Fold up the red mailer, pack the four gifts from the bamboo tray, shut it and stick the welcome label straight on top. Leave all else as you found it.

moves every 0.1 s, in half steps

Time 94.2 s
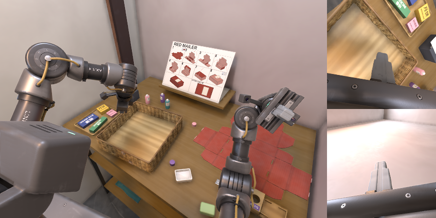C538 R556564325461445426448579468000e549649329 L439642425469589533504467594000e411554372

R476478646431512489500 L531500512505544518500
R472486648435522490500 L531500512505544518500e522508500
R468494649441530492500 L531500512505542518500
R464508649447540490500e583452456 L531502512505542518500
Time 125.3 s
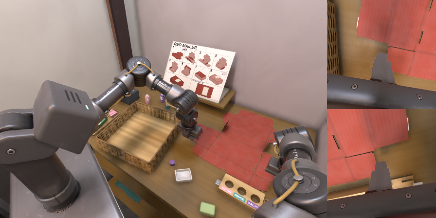C538 R603685346504600505578500437000e564597293 L526683409518596522577500436000e467588424

R502564498 L496570502e511558507
R494536502 L502542498
R490516505 L503520492
R489504509 L509506489
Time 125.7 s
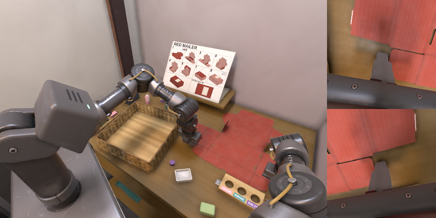C538 R602691347505600505577500437000e564603295 L526691409518596521577500437000e469596424

R487504511 L511504489
R489504509 L511502491
hold
hold
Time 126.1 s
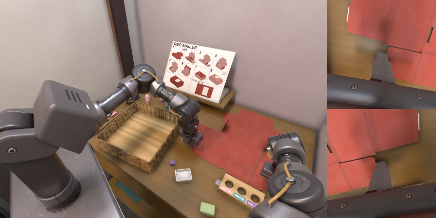C538 R601691348505600505577499437000e563603295 L527691408517596522577501437000e471596423

hold
R500504502 L510502493
R504502500 L511500491
R510502495 L517500487
R515502491 L523500482
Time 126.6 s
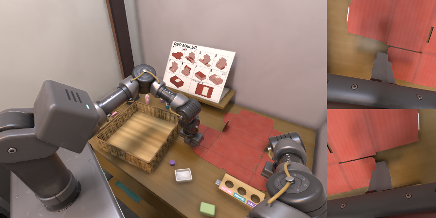C538 R602691347505600505577499437000e563603295 L528691408517596522577501437000e472596422

R519502487 L529500478
R521502487 L530500476
R521502487502498502500 L530500476498498498500
R521502487 L528500476
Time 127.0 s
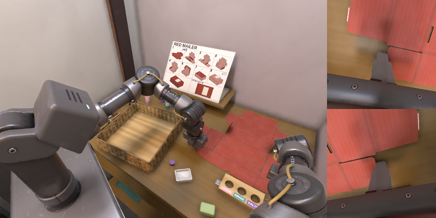C538 R606691344505600505577499437000e564604294 L532691405516596522578501437000e476597419

R519502489 L528500476
R517502491 L527500478
R514502495 L521500483
R508504497e496516504 L515502487
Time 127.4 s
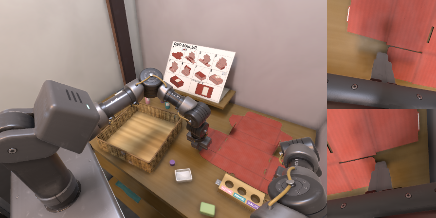C538 R610691342505600505578500437000e564605294 L536691402516596522578501438000e479597415

Re498510502 L511502491
hold
hold
hold
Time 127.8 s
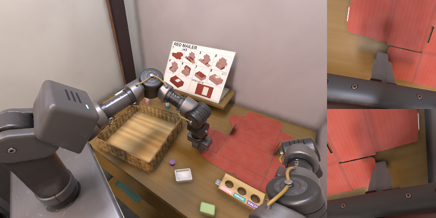C538 R611691341505600505578500437000e564606295 L536691401516596522578501438000e479598415

L508490493
L510476493
L512464493
L513462489498500496500
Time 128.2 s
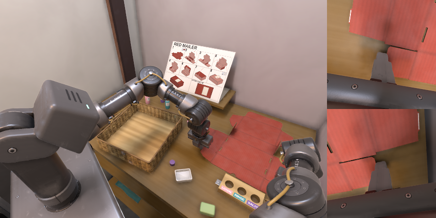C538 R611691341505600505578500437000e564606294 L537686401516596522578501438000e479595415

R500504500 L517460485493500490500
L525458478487500483500
R502504498 L536464471480500477500
L548470463480502475500
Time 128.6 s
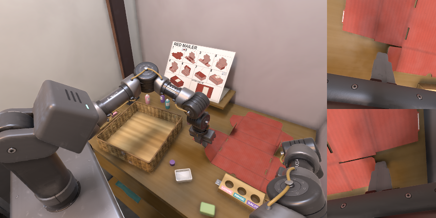C538 R611691341505600505578500437000e564606294 L542678397527595514578487438000e476592417

L557484456485502479500e502500498
L557494456491500489500e522500476
L555502454e536508463
L553512456498500498500e543520457
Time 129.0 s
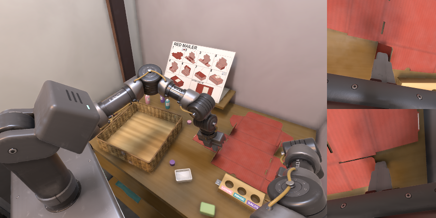C538 R611691341504600506578500437000e564606294 L551677389534594508576478439000e479593414

L547528461e541524457
L542538469
L530548476
L521552485
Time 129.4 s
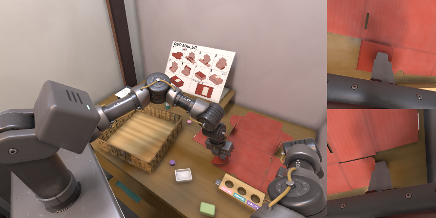C538 R611691341504600506578500437000e564606294 L560684382534594508576478439000e487598406

L510544493
L504530498
L500518500
hold
hold
